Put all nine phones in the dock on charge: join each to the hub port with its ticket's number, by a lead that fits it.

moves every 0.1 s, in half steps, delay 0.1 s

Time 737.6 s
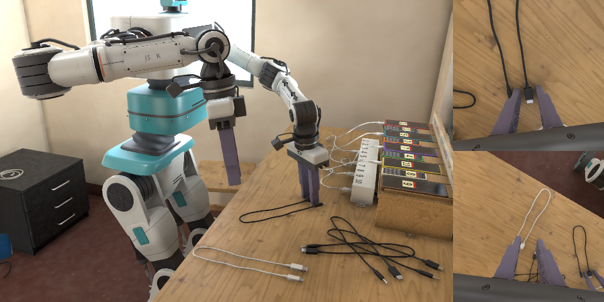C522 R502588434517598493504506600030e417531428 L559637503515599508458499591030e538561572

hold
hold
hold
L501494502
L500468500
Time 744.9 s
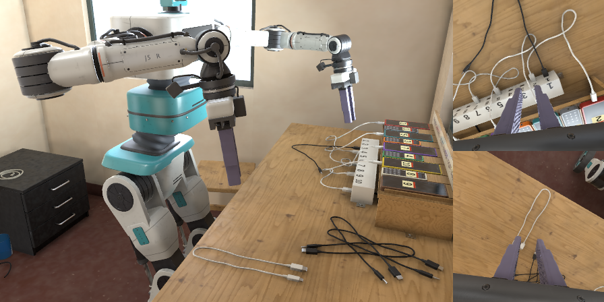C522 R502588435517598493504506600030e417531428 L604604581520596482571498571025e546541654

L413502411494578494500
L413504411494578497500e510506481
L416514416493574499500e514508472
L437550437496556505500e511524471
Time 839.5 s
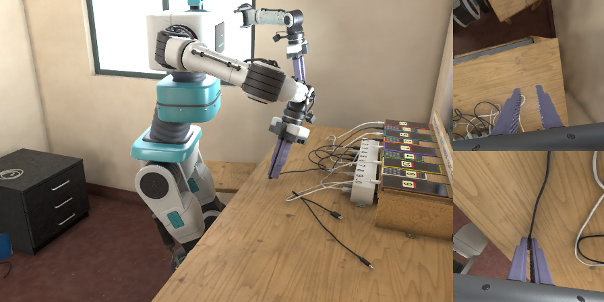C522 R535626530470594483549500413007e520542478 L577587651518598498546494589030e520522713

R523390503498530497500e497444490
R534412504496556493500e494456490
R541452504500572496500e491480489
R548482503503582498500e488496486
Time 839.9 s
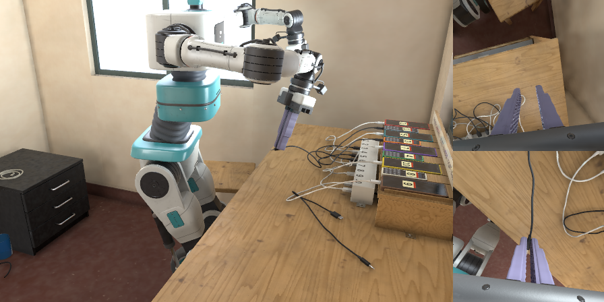C522 R541604531471595491522498402007e518533476 L577588651518598498546494589030e520522713

R547500501503586498500e484504484
R547502501503584498500e480506481
R547502501503584498500e480506481
R547502501502584499500e481502483
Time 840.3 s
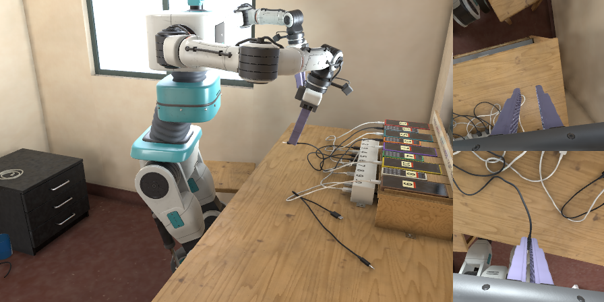C522 R551604532472595513459501409007e514534472 L577587651518598498546494589030e520522713

R548500503502584499500
R548500503503584496500
R547502501503586496500
R547500501503586498500e475496480
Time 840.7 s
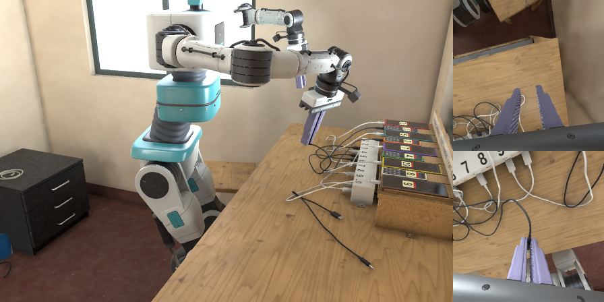C522 R562604532487595528413503452007e510535468 L577587651518598498546494589030e520522713

R545500502503584498500
R547500501503584498500
R547500501503586498500
R547500501504586500500
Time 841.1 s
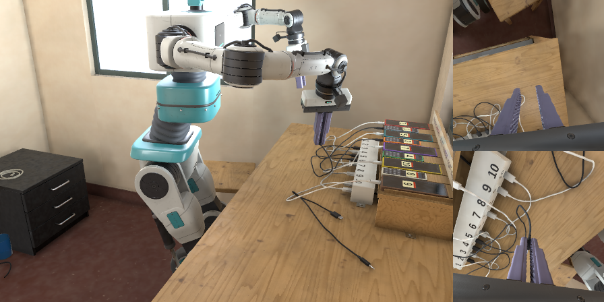C522 R572604533509594532401505514007e506534465 L577587651518598498546494589030e520522713

R548500503503586498500e507488505
R548500503502586499500e519486513
R546500504503586498500e528490521
R547500501503586498500
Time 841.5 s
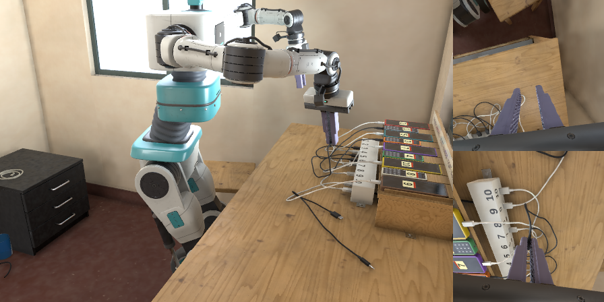C522 R582604533528593522430504571007e510532468 L577587651518598498546494589030e520522713

R547498501503586498500
R547498501503586498500
R547500501503586498500e553498553
R548504500504584500500e551494558
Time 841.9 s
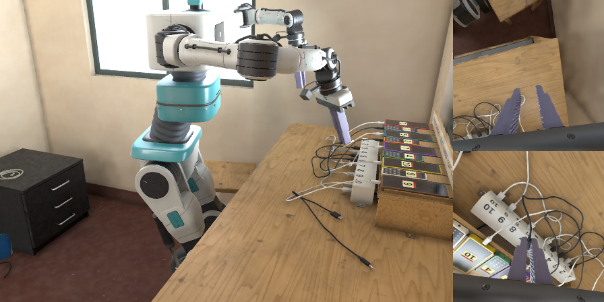C522 R592604534538593503486502599007e520532477 L577587651518598498546494589030e520522713

R551514497505574502500
R553524493504560503500
R549534489502534503500
R539538487502512503500
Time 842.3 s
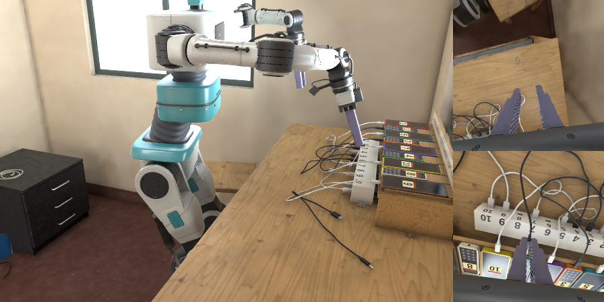C522 R604608533533594487536500593007e529534490 L577587651518598498546494589030e520522713

R520526491
hold
hold
hold
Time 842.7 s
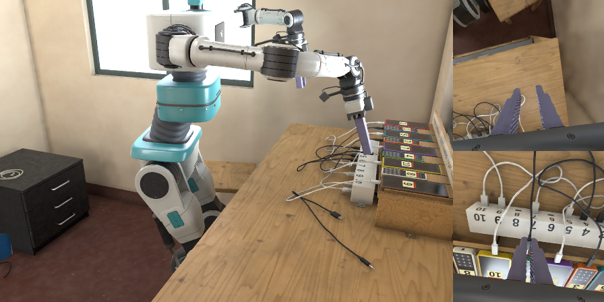C522 R607612531532594487538500593007e530537492 L577587651518598498546494589030e520522713

R509500495
R518498492500498500500
R519498494
R517500493
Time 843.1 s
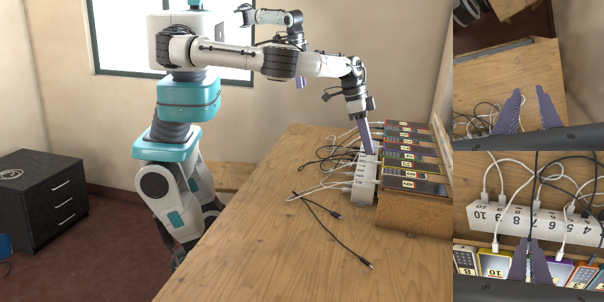C522 R610612530532594488537500593007e531537493 L577587651518598498546494589030e520522713

R521500493499500498500
R528500489498500497500
R526498490
R524498489499500494500
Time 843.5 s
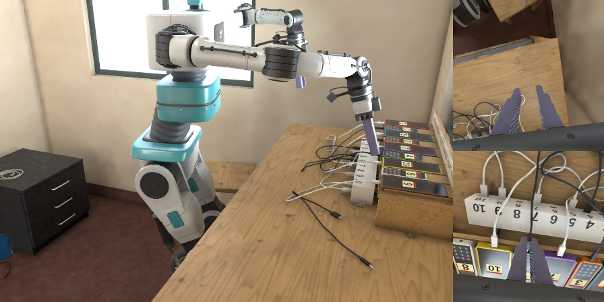C522 R613612529531594487537500593007e532538495 L576587651518598498546494589030e520522713

hold
hold
R510498494500500496500
R503498498
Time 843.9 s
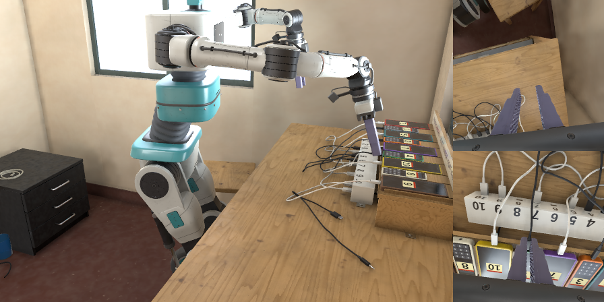C522 R614612529531594487537500593007e532538495 L576587651518598498546494589030e520522713

R502498499499500498500
hold
hold
hold
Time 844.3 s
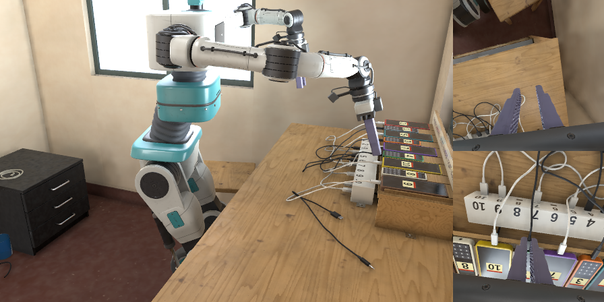C522 R614612529531594487537500593007e532538495 L577587651518598498546494589030e520522713

R502500499499500498523
hold
hold
hold
hold
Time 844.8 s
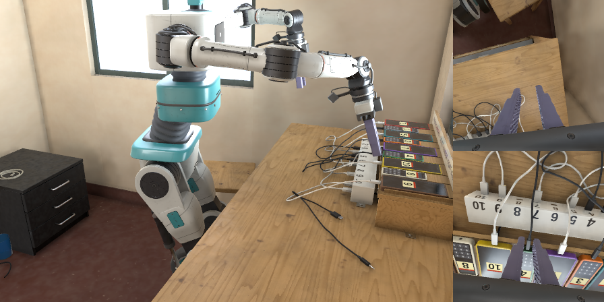C522 R614612529532594487537500593030e532538495 L577587651518598498546494589030e520522713

hold
R496482500499500498500
R488448502498500492500e490468478
R468434484496510489500e476458458 Le498496501
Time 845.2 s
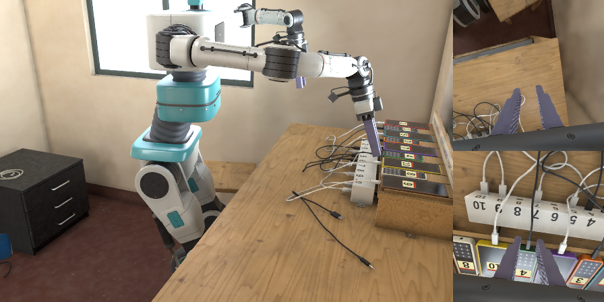C522 R613609529533593487537500593030e530535493 L577588651518598498546494589030e520522713

R440448447497524490500e458464434
R422476418500534496500
R417496405503540498500
R415510401504542503500
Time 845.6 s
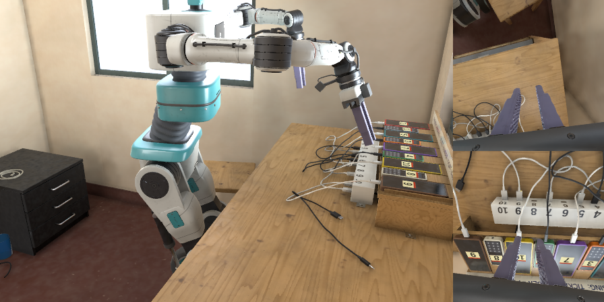C522 R600600517536591479554498584030e520530477 L577587651518598498546494589030e520521713

R416514400505544504500
R416516400505544504500e435502445
R416520400503542505500e433500450
R426540413504536507500
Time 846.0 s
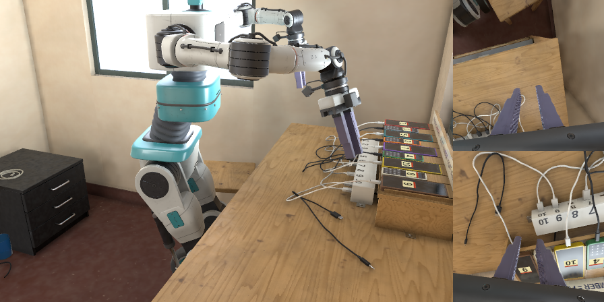C522 R582603495527592472578496563030e505531464 L577588651518598498546494589030e520522713

R445574435503528510500
R467592461502518508500
R487588485
R496560497
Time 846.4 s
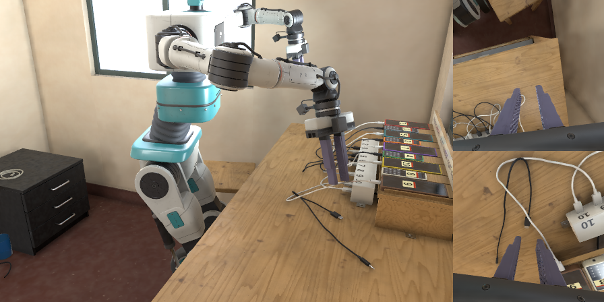C522 R571618483517594470588499548030e500538462 L577587651518598498546494589030e520522713

R500526500
hold
hold
R500514500500498500494
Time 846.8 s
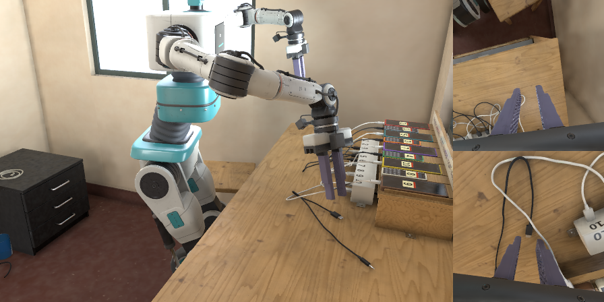C522 R571624482517594470588499548030e501539462 L577587651518598498546494589030e520522713

R500526500e507504505
R502530499501498502500
R503528498500498500500
R499530498500498500500
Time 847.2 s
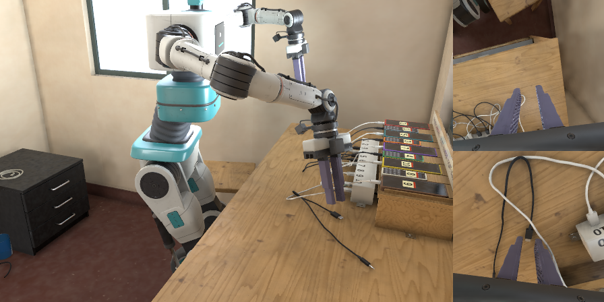C522 R572629482517594471587500549024e502541463 L577587651518598498546494589030e520521713

R499530498500498500500
R500528500
R500524500
R500514500
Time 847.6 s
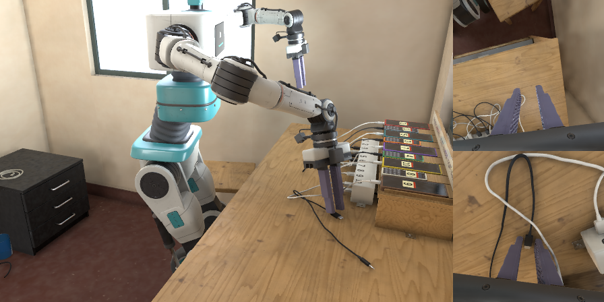C522 R571636482517594471587500550024e503543464 L577588651518598498546494589030e520521713

hold
hold
R500500500
R500500500500500500476
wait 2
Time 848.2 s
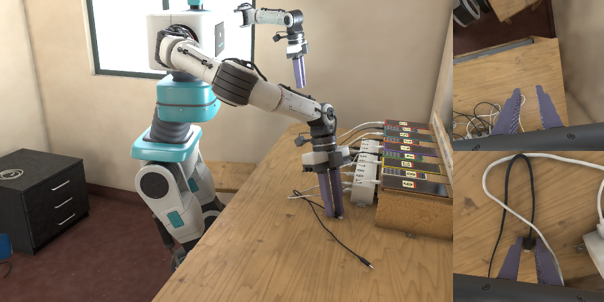C522 R571637482517594471587500550024e503544464 L577587651518598498546494589030e520521713

hold
hold
hold
R503496496
R509474483
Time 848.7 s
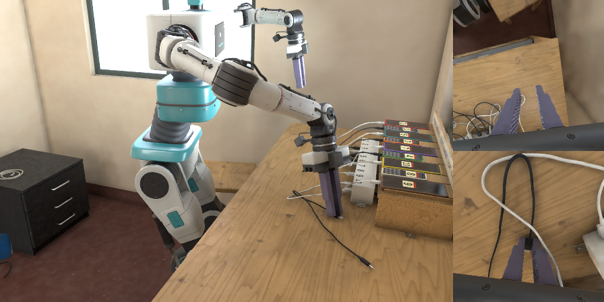C522 R571637482517594471587500550015e503543464 L577587651518598498546494589030e520521713

R519450469
R532440450
R538438442500498500500
R532420459500496500500e501464497
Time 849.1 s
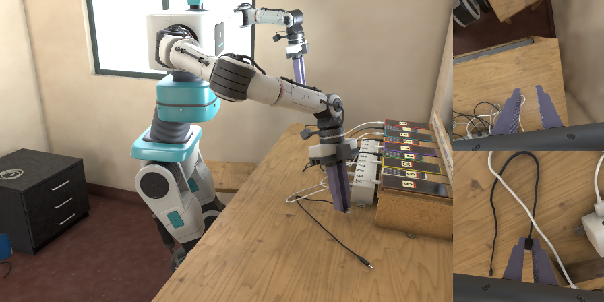C522 R577626474517594471587500550015e501539462 L577587651518598498546494589030e520521713

R524400489499492498500
R515386514494490490500
R507384528490490483500
R495384532488490479500
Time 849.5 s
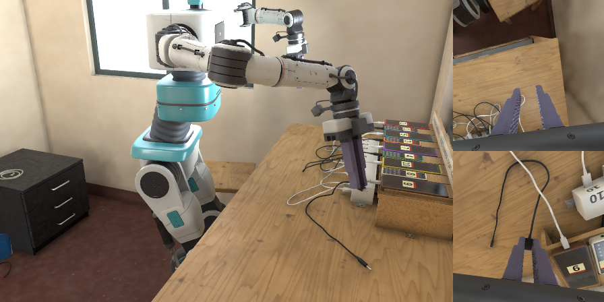C522 R581604473524592470583497555015e497531460 L577588651518598498546494589030e520521713

R484388532489488476500e458468482
R447412525489482481500
R410442519490480490500
R391472518493476495500
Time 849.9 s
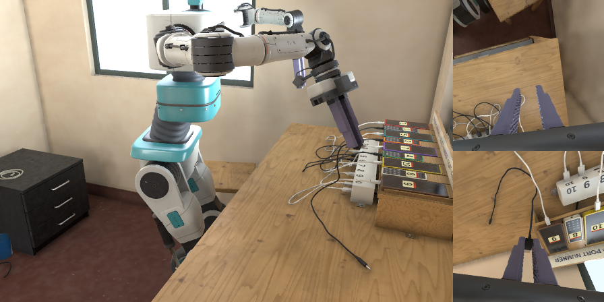C522 R573582479542584466575489565015e483527455 L577588651518598498546494589030e520522713

R395494525494474501500
R446502558494472506500
R506504593492472507500e560482510
R549504608494474506500e609470526
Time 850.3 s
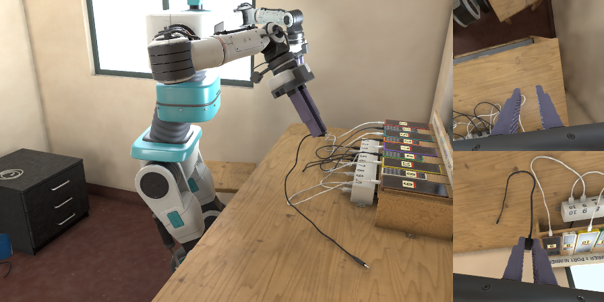C522 R557580488549582471560493579015e478527453 L576587651518598498546494589030e520522713

R566504605496476505500
R569506601496476505500
R569514599497478504500
R562544582501482511500
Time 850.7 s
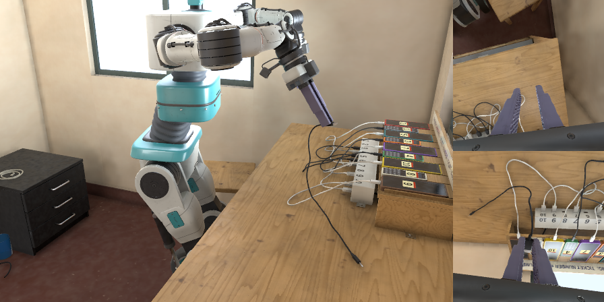C522 R571581511550583476545499589015e503523464 L577587651518598498546494589030e520521713

R554578559505486518500e562518541
R537604530510492522500
R522618506512496525500
R514622497511498519500
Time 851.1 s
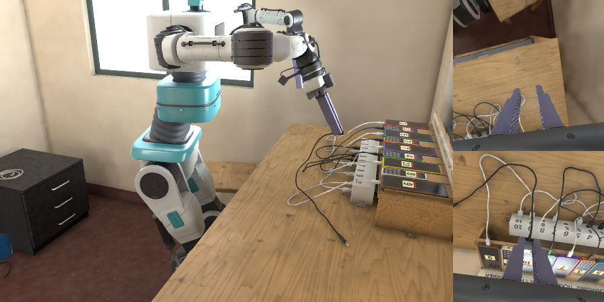C522 R581599522539591483538501593015e514530472 L577588651518598498546494589030e520522713

R514618497507500512500e514548513
R517600506e518542520
R521578520e526534529
R523550533
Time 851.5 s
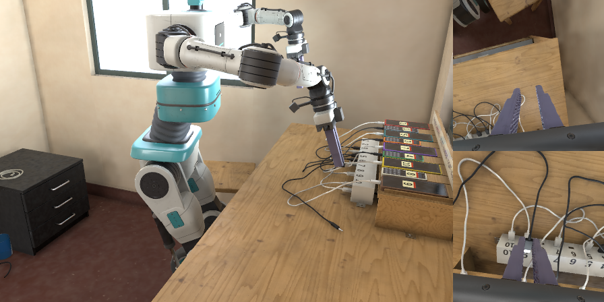C522 R585622523531594487538500593015e519540477 L577587651518598498546494589030e520521713

R523528537
R519528526
R512536509
R505524502
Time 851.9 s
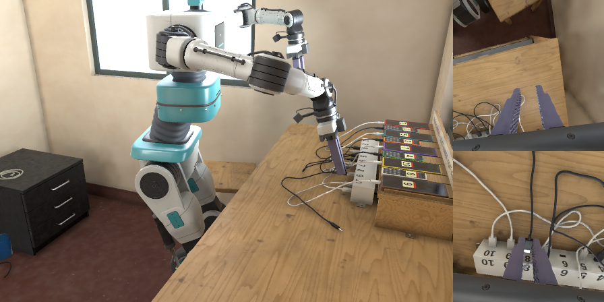C522 R589630530531594487538501593015e524544483 L577587651518598498546494589030e520522713

R500508500
R500500500
hold
R502500499
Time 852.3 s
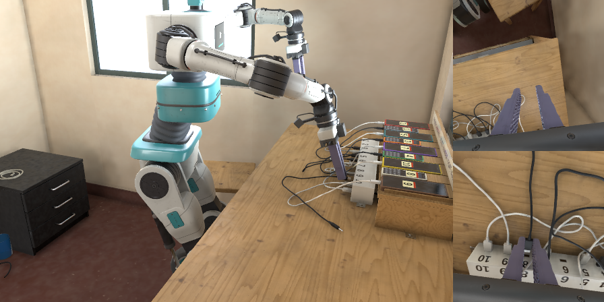C522 R590632530532594487538500593015e524545483 L577587651518598498546494589030e520522713

R509500495
R515498494
R517498493
R517500493
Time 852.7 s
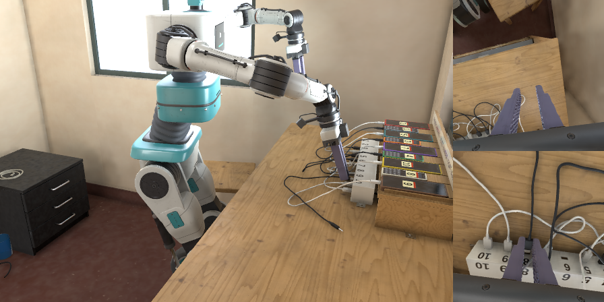C522 R592632529531594487538500593015e524545484 L577587651518598498546494589030e520522713

R518500492501500497500
R522500490500500496500
R527500487497500495500
R531500485496500493500
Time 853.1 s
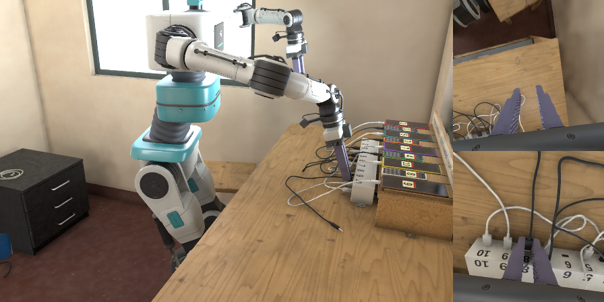C522 R593632528531594488537500593015e524545485 L576587651518598498546494589030e520522713

hold
hold
R512500493500500496500
R503500496501500497500
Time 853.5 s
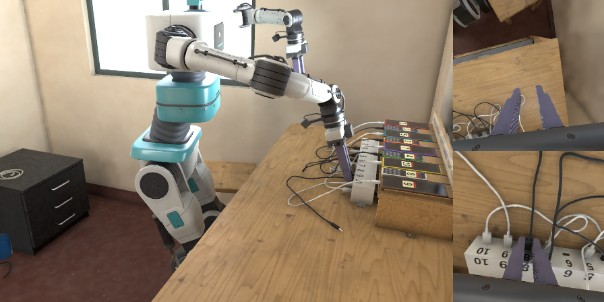C522 R594632528531594488537500593015e524545485 L576587651518598498546494589030e520522713

R499500498
hold
hold
R502500499500500500510
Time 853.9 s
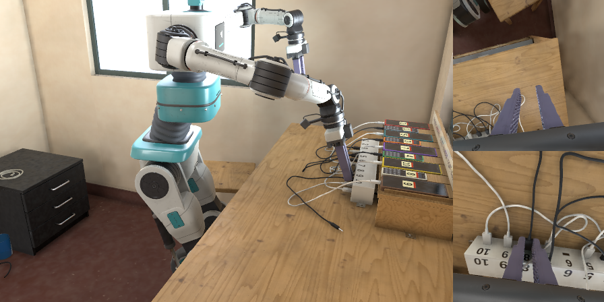C522 R594632528532594488537499593015e524545484 L577587651518598498546494589030e520522713

hold
hold
hold
R498494501
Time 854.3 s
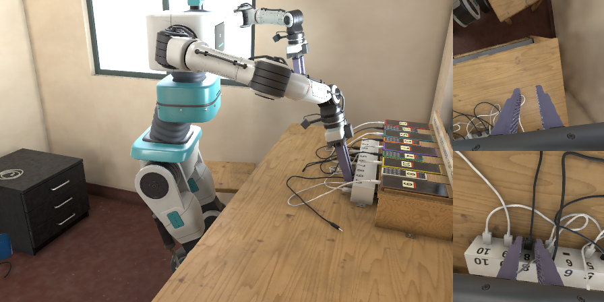C522 R594632528532594488537499593025e524545484 L577587651518598498546494589030e520522713

R496468500e500480496
R494438501e500460491
R490408499500502500500
R482396489498506501500
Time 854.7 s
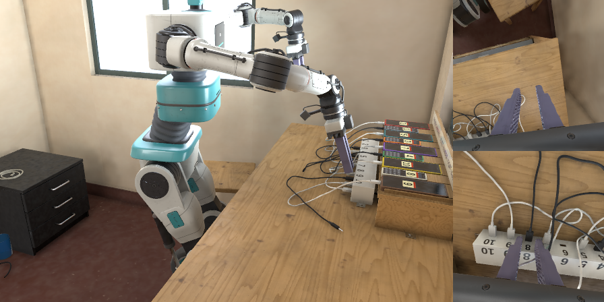C522 R593620528532594488537499593025e523538481 L577588651518598498546494589030e520522713

R472412458499516498500
R461446426498524497500
R456484401500530500500e444488445
R455508392502534503500e445496451
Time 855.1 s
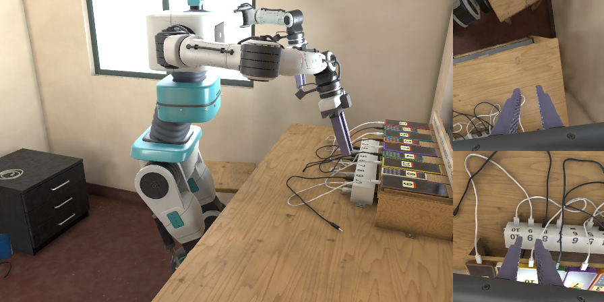C522 R585607513531593482552499586025e514532471 L577587651518598498546494589030e520522713

R456520389502536503500e442504454
R454524390499536503500e441508457
R454522390498534501500e440508463
R457522391500534500500e443506468
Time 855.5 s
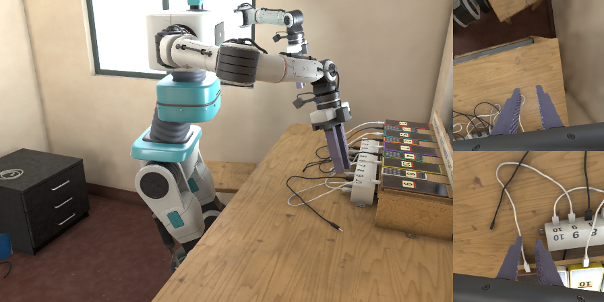C522 R575611489524594475573500569025e501534462 L577588651518598498546494589030e520522713

R458528393500534500500
R460538401498530501500
R474550437498520501500
R490552474500508500500
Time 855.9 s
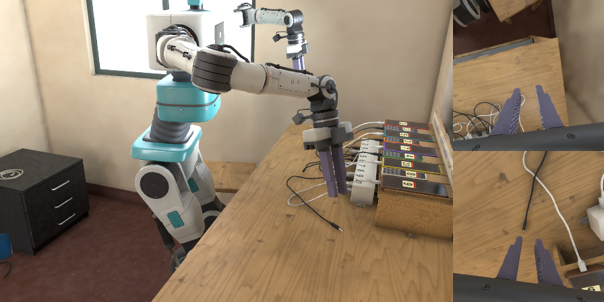C522 R568620469518594471586500552025e491536457 L577587651518598498546494589030e520522713

R499534494500502500500
R499512498
hold
hold
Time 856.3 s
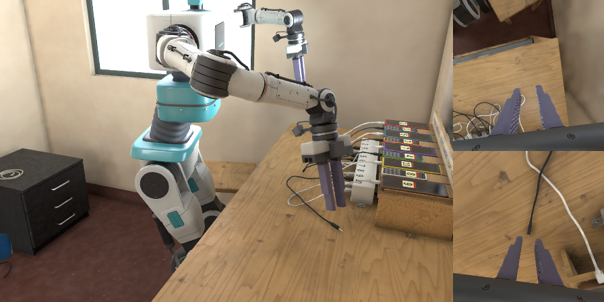C522 R567624469518594471586500551025e491538457 L577587651518598498546494589030e520521713

R501530502
R503560501
R502562499
R500544500e510510506
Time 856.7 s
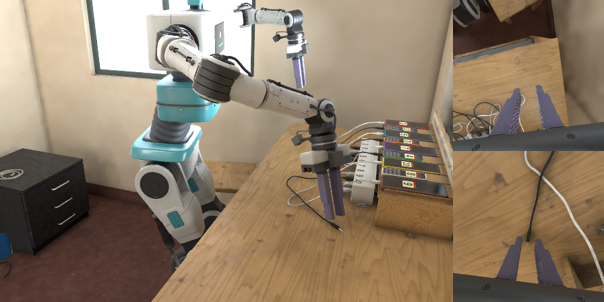C522 R568634468517594471586500551025e493541458 L577588651518598498546494589030e520521713

R498524501
hold
hold
R500500500
R500500500500500500475
